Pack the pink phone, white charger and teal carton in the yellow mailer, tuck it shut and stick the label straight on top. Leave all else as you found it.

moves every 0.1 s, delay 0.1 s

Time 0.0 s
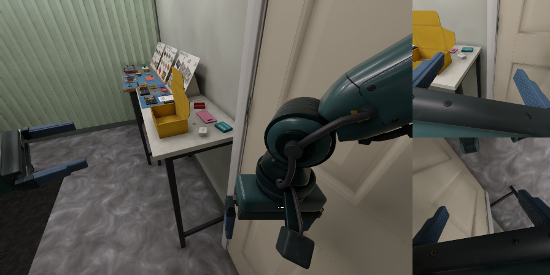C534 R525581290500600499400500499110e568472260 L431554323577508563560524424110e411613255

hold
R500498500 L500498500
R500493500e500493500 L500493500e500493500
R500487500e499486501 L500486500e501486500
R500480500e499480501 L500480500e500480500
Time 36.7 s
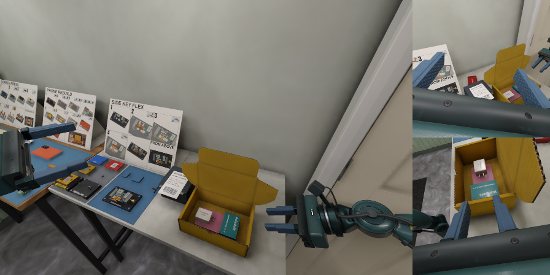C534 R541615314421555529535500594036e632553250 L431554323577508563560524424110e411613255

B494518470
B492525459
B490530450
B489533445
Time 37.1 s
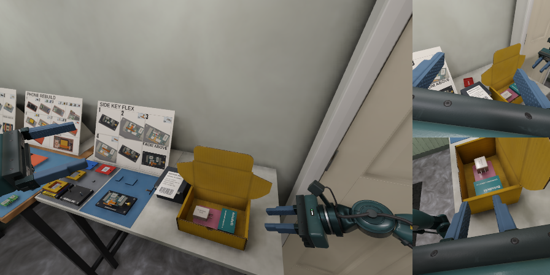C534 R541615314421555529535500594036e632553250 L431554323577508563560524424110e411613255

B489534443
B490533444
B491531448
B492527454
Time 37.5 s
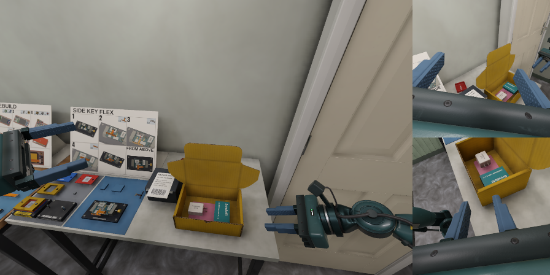C534 R541615314422555529535500594036e632553250 L431554323577508563560524424110e411613255

B493521464
B495514476
B498507489
hold
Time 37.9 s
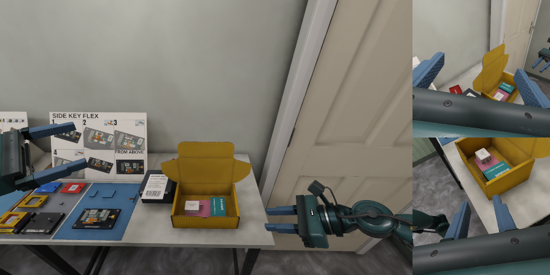C534 R541615314422555529535500594036e632553251 L431554323577508563560524424110e411613255

hold
hold
hold
hold
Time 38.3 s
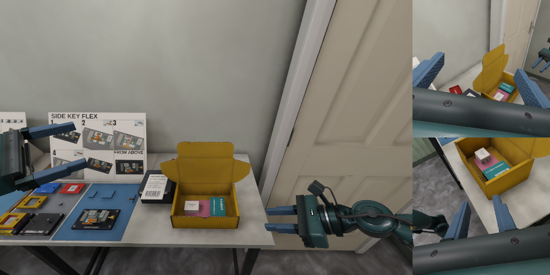C534 R541615314422555529535500594036e632553250 L431554323577508563560524424110e411613255

hold
R502498519500496500500 L505517510497505503460
R505495539500492500500 L510535520493510507460
R506493552500488500500 L514545528491512509460
R506493554500487500500 L516546529491513510460
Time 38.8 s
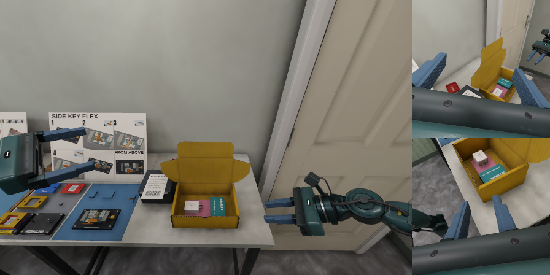C534 R542614325420555523527500596036e629557260 L434564329582517555551523417095e410612256

R506492553500486500500 L518545529491513510460e497492519
R506492553501486500500 L518545529491513510460e499490523
R506493551500488500500 L518545529490513510463e500488526
R506495545500491500500 L517544529490513510500
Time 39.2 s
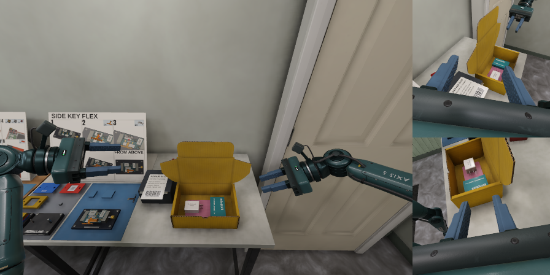C534 R545611348416555505506500600036e617562280 L442583341588534534530517406065e409607265

R504497527500495500500 L516543530491513509500
R502499510 L515543530491513509500
L514540529491513509500
R501501500 L512535526492511508500
